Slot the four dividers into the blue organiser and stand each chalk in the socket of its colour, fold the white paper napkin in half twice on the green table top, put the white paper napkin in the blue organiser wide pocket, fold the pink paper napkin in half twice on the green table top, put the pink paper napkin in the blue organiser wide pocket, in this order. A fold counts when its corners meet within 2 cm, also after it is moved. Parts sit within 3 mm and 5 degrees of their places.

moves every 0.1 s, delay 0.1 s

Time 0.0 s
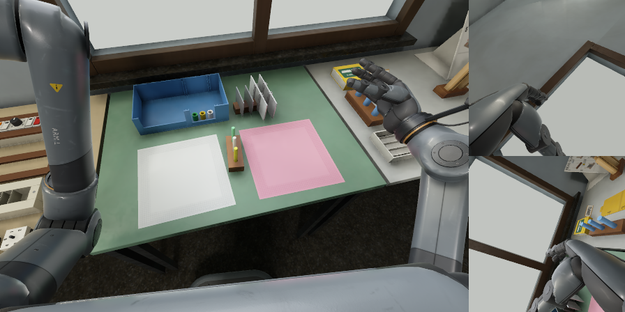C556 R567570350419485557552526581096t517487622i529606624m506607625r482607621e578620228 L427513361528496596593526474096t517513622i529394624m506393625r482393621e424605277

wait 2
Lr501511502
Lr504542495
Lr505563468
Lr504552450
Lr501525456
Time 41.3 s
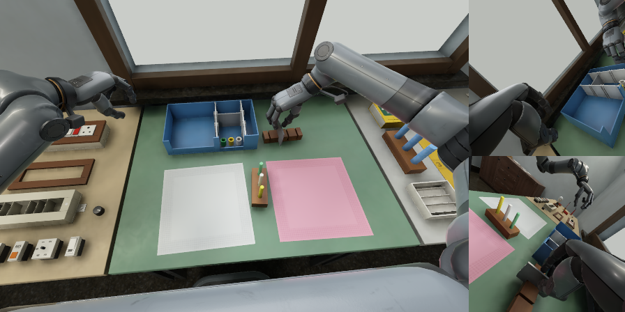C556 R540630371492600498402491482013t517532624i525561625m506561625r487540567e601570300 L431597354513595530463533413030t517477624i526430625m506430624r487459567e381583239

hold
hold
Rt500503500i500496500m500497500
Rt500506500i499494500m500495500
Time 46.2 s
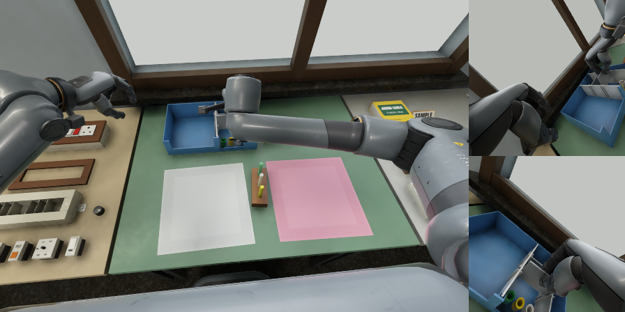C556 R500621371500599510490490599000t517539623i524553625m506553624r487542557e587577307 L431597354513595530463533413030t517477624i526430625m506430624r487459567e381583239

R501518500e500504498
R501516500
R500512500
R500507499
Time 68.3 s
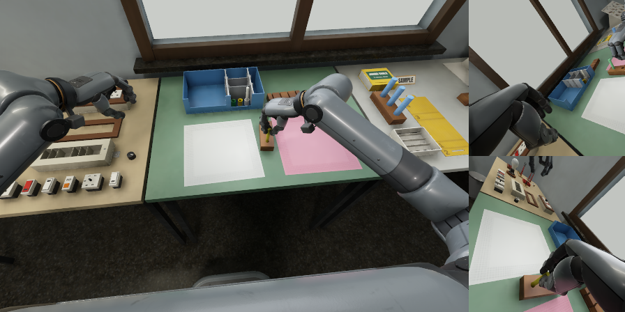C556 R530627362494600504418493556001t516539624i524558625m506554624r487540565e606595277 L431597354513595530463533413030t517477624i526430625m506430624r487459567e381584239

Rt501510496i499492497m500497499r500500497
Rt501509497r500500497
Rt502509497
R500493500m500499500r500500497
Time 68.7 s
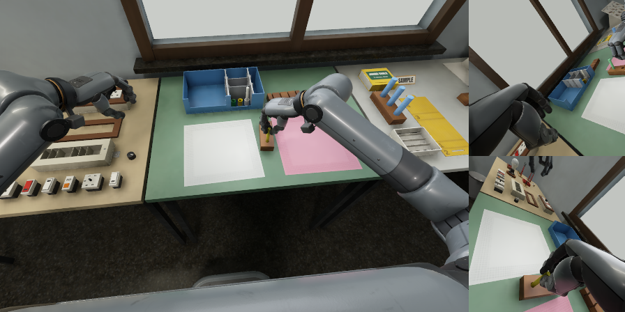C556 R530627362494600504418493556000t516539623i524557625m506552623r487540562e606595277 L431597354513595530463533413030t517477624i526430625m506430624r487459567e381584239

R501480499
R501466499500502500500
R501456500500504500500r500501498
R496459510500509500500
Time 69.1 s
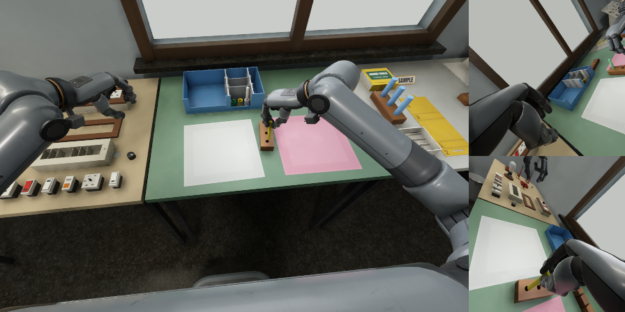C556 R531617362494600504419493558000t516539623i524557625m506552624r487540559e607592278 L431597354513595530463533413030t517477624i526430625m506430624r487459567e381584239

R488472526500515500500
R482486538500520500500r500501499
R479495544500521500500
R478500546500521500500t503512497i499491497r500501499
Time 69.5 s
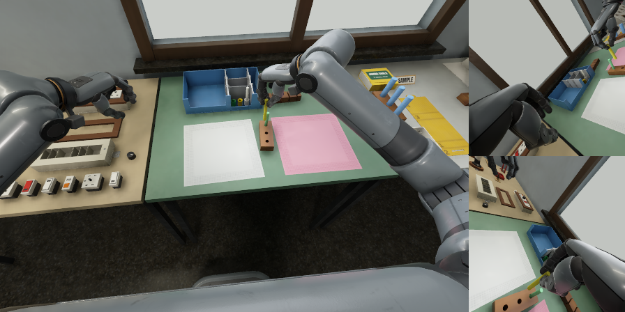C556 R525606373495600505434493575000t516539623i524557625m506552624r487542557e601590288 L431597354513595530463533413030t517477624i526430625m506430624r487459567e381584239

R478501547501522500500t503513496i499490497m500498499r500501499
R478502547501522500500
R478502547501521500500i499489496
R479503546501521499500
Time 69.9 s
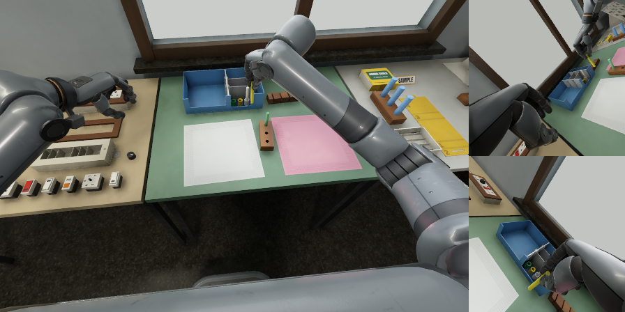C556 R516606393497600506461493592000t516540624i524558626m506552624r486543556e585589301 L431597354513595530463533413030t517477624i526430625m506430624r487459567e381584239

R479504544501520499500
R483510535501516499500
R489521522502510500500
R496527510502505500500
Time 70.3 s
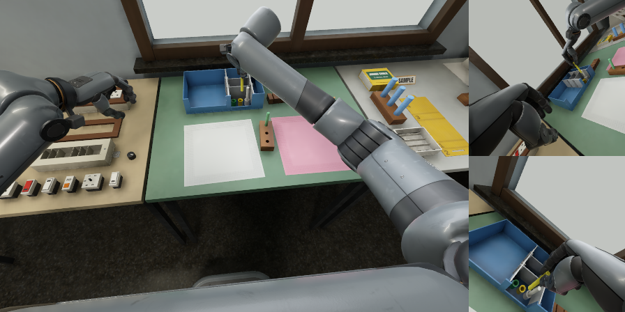C556 R509609410500600506486494599000t516540624i524557625m506552624r486543556e567583311 L431597354513595530463533413030t517477624i526430625m506430624r487459567e382584239

R500526503
R501518500
R500508500500500500500t503509497i499491497m500501501
hold
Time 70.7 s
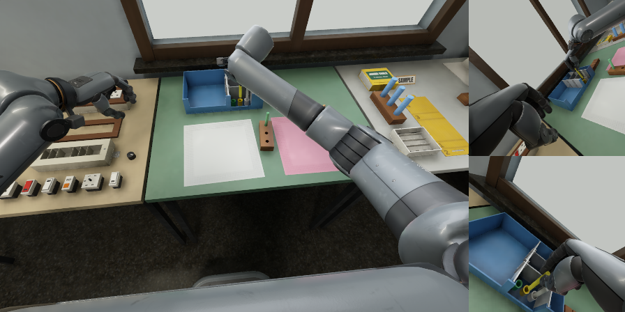C556 R508618411500600508488492599000t516540624i524557625m506552624r486543556e563585310 L431597354513595530463533413030t517477624i526430625m506430624r487459567e381584239

hold
hold
R502505499501500501500
R502510499502500502500
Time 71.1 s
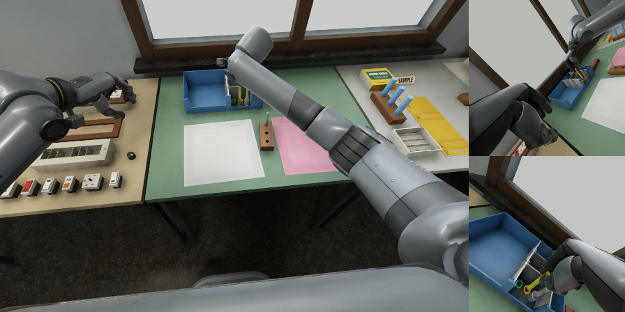C556 R508618411500600508488492599000t516540624i524558625m506553624r486543556e563585310 L431597354513595530463533413030t517477624i526430625m506430624r487459567e381584239

R502512500
R501511500501500501500i499490496m500499499
R500511500t503510496
R500511500
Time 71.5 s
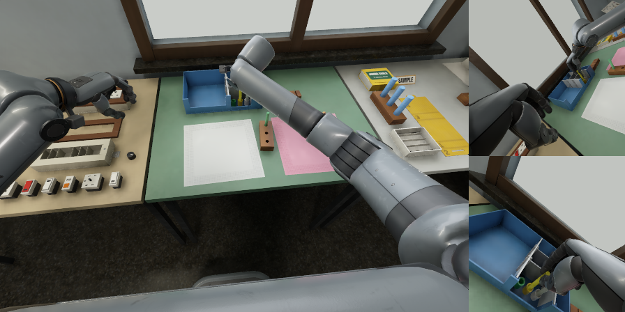C556 R509623411498600510489490599000t516540624i524557625m506553624r486543556e564588309 L431597354513595530463533413030t517477624i526430625m506430624r487459567e381584239

R500510500t503511496
R500509500
R500505500i499490496
Rt503512496
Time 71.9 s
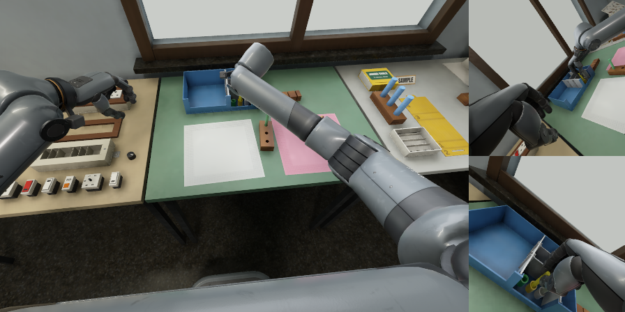C556 R509627411498600510489490599000t516539623i524557625m506552624r486543556e563589308 L431597354513595530463533413030t517477624i526430625m506430624r487459567e381584239

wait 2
Rt501506498i500495498
R500500500t500499500i500499500
Ri500501500m500501500
Rt500498500i500501500m500502500
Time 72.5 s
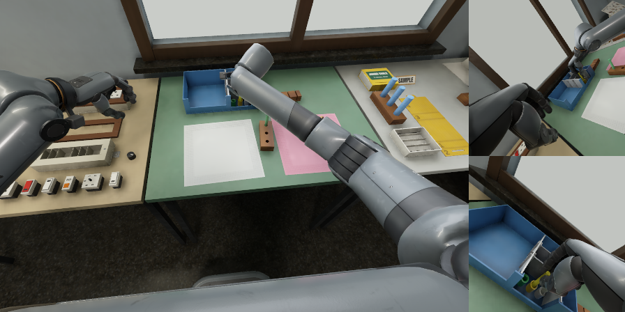C556 R508627411498600510489490599000t516539623i524558625m506552624r486543556e563589308 L431597354513595530463533413030t517477624i526430625m506430624r487459567e381584239

Rt500498500i500502500m500503500
Rt500497500i500502500m500504500
Rt501495500i500504499m500508501r500499504
Ri500502499r500499505
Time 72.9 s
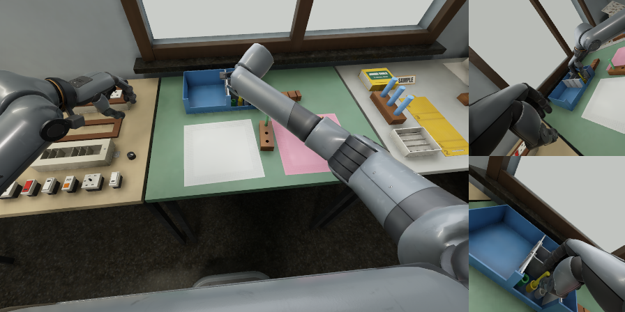C556 R508627411498600510489490599005t516536623i525560625m506555623r486543556e563589308 L431597354513595530463533413030t517477624i526430625m506430624r487459567e381584239

Rm500504501r500499505
Rr500499505
Ri500499500r500499505
Rr500499504
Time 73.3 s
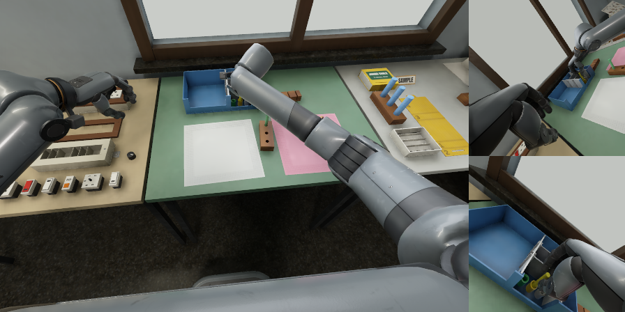C556 R508627411498600510489490599013t517532623i525562624m506561624r487541562e563589308 L431597354513595530463533413030t517477624i526430625m506430624r487459567e381584239

R501493498501499500500
R503479495502497500500e514497500
R509474488505491499500r500500501
R516480477510484499500
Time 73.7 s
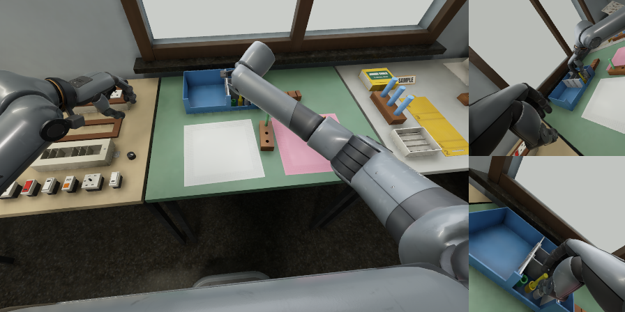C556 R509624410498599511487489598013t517532623i525561624m506561625r487540566e566589307 L431597354513595530463533413030t517477624i526430625m506430624r487459567e382584239

R522489469513478499500
R524493466512476498500
R525496465509474497500
R524499465505473497500
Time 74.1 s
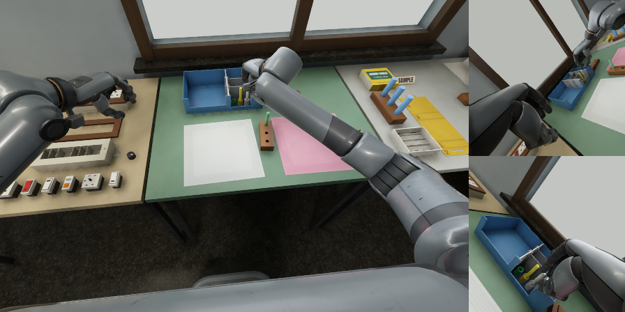C556 R518617398494596528455473585013t517532623i525561624m506561625r487540567e591592295 L431597354513595530463533413030t517477624i526430625m506430624r487459567e381584239

R523500466501474496500
R521501470499476496500
R518501475498480496500
R515502480497484497500
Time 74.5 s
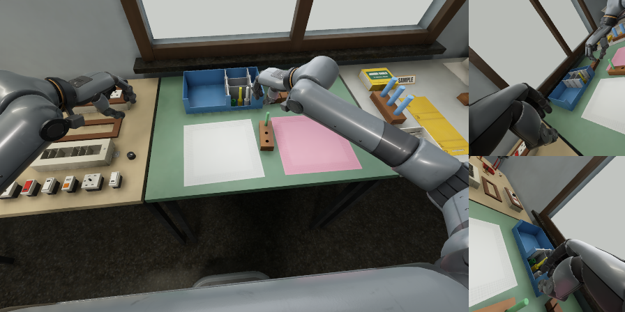C556 R526616386490596528429474565013t517532623i525561624m506561625r487540567e605584289 L431597354513595530463533413030t517477624i526430625m506430624r487459567e381584239

R510501487497489498500
R505500494
hold
hold
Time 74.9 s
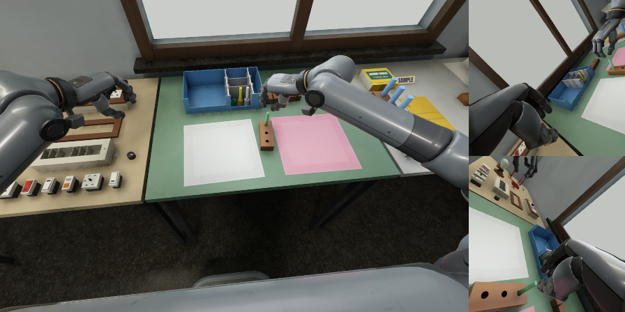C556 R531617380489597524418478553013t517532623i525561624m506561625r487540567e611578286 L431597354513595530463533413030t517477624i526430625m506430624r487459567e381584239

hold
hold
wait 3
R501507502494500499500
R501513503488500499500
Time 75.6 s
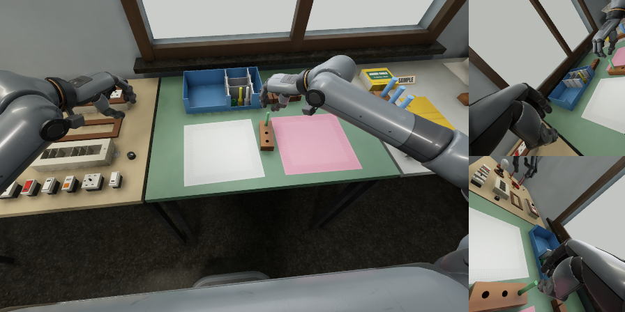C556 R531617380489597522418479553013t517532623i525561624m506561625r487540567e611578286 L431597354513595530463533413030t517477624i526430625m506430624r487459567e381584239

R500516504487500499500
R500516502490500498500
R500514501493500497500
R500511500496500497500e495498507
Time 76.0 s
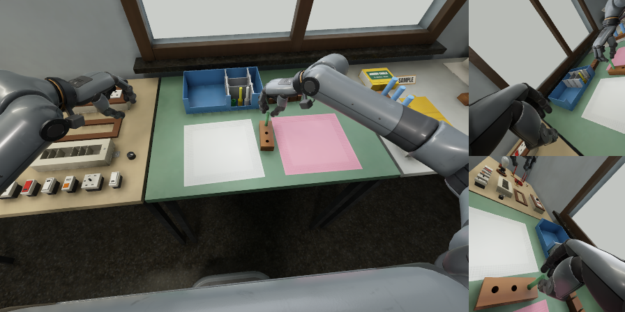C556 R531624380492599506418490556013t517532623i525561624m506561625r487540567e607578291 L431597354513595530463533413030t517477624i526430625m506430624r487459567e381584239

R499507500
hold
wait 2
Rt500502500i500498500m500497500
Rt500504500i500496500m500495500
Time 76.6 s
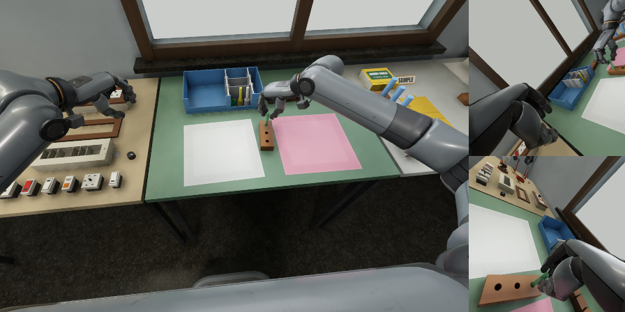C556 R531626380494600503418493556012t517532623i525561624m506561625r487540567e605577293 L431597354513595530463533413030t517477624i526430625m506430624r487459567e381584239

Rm500495500
Rt500504500i500496500m500495500
Rt500502500i500496500m500495500
Rt500500499i500499500m500499500
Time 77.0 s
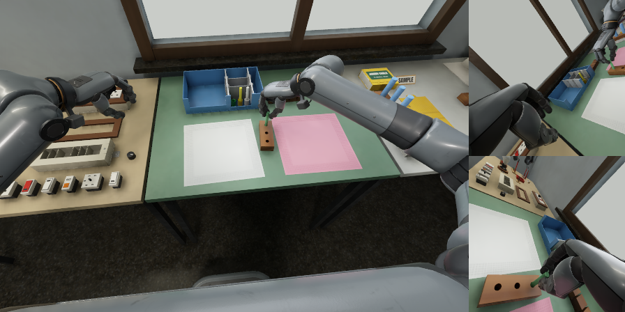C556 R531626380494600503418493556004t517536624i524558625m506555625r487540567e605577293 L431597354513595530463533413030t517477624i526430625m506430624r487459567e381584239

Rt501504499i500498499m500499499r500500499
Rt501509497i500497498m500498498r500500497
Rt501512497i500495498m500496498
Rm500497498r500500497
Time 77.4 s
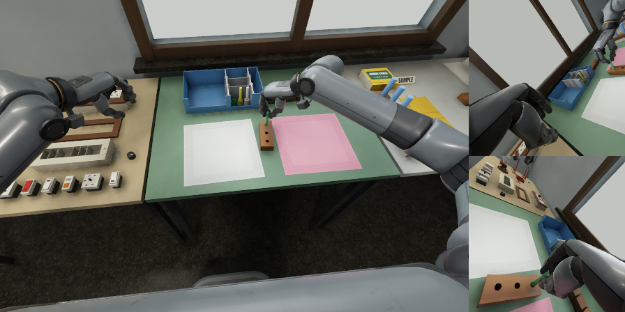C556 R531626380494600503418493556001t517538623i524558624m506553623r487540565e605577293 L431597354513595530463533413030t517477624i526430625m506430624r487459567e381584239

Ri499493498m500498499r500500497
Ri499491497m500498499r500500497
R501498500t502508497r500500497
R501486499t503509497r500500497
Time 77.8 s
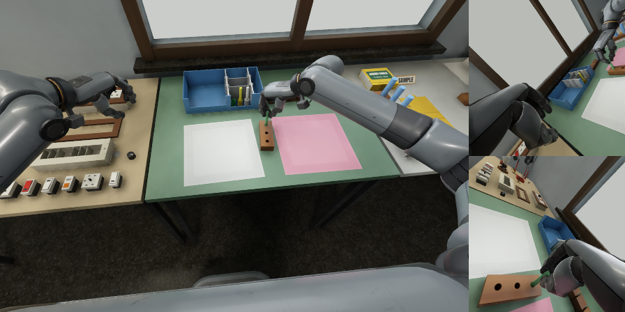C556 R531626380494600503418493556000t516539623i525558625m506550622r487540561e605577293 L431597354513595530463533413030t517477624i526430625m506430624r487459567e381584239

R501471499500501500500
R500457501500505500500r500501497
R497453504500510500500
R489465511500516499500
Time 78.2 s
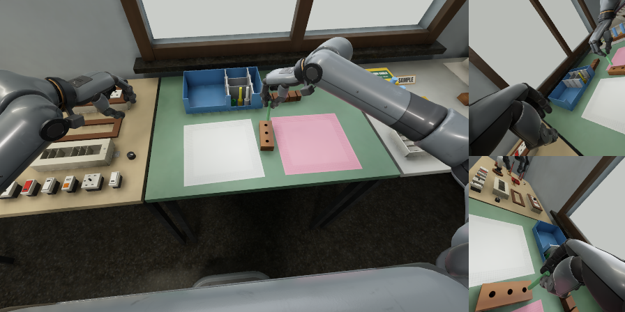C556 R531613381494600504421493561000t516539623i525558625m506550622r487541558e607573294 L431597354513595530463533413030t517477624i526430625m506430624r487459567e381584239

R480481520500522500500i499491497r500501499
R474493526500524500500
R473499527500524500500
R473502527501525499500
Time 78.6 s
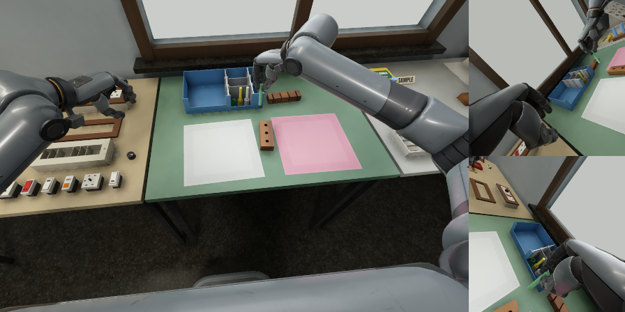C556 R523605389495600505444493582000t516539623i524558625m506550622r487542557e601572300 L431597354513595530463533413030t517477624i526430625m506430624r487459567e381584239

R473502527501525499500
R473502527501525500500
R473502527501525500500
R473503527500524499500
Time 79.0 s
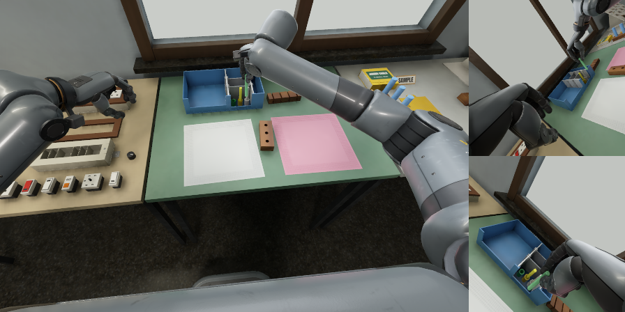C556 R512606401498600507477493597000t516539623i524558625m506550622r487542557e584575309 L431597354513595530463533413030t517477624i526430625m506430624r487459567e381584239

R474505525500522499500
R481515519501517499500
R488525511501511499500
R495528505501505500500e488505499
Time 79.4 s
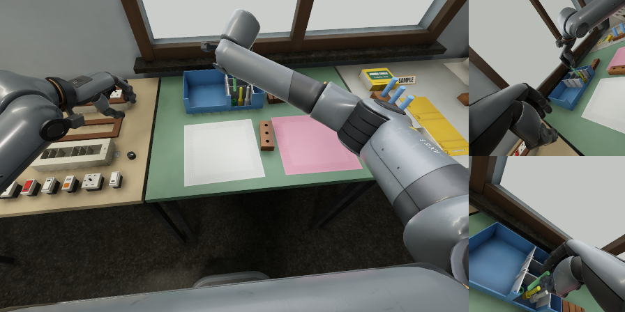C556 R503610410501600507506493600000t516539623i524558625m506550622r487542557e564574316 L431597354513595530463533413030t517477624i526430625m506430624r487459567e382584239

R499523501
R501514500
hold
hold
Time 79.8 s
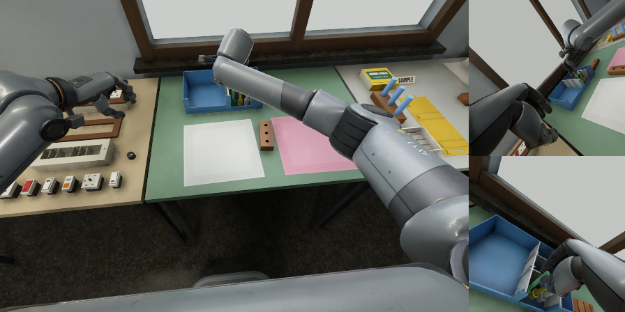C556 R502618411501600508508492599000t516539623i524558625m506550622r486542557e560576315 L431597354513595530463533413030t517477624i526430625m506430624r487459567e381584239

hold
R502504499503500501500
R503509498505501502500
R502511498504501502500
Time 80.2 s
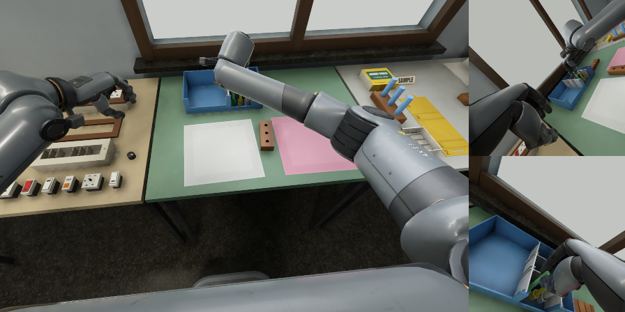C556 R502619411500599510509490599000t516539623i524558625m506550622r487542557e561577315 L431597354513595530463533413030t517477624i526430625m506430624r487459567e382584239

R501511499
R500511499
R499511499
R500510500
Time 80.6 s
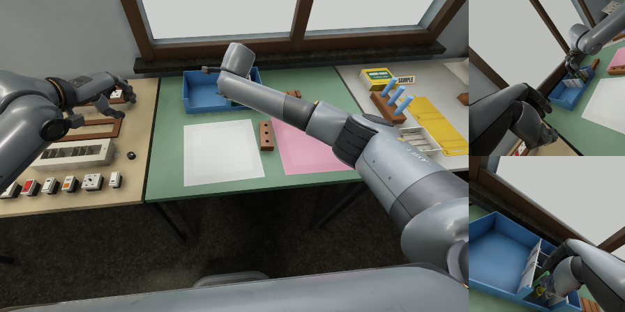C556 R502624411499599513509487599000t516539623i524558625m506550622r487542557e563580313 L431597354513595530463533413030t517477624i526430625m506430624r487459567e381584239

R501509500
R500506500
hold
R500500500
